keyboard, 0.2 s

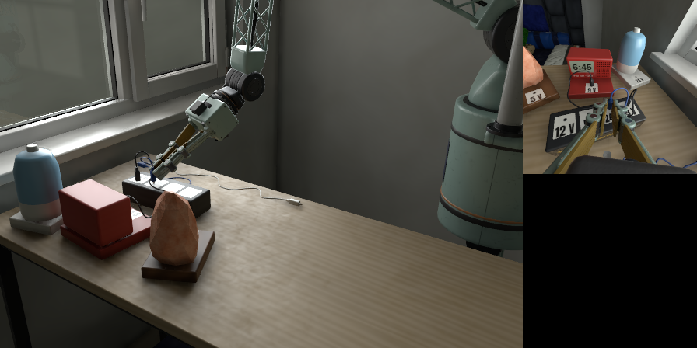R -267 546 1272, -66 58 -47, -58 0 81, 12. Base. Camera 643, 0 40 92, 100 -1 0

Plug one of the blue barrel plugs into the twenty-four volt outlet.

> a1 f5 x5
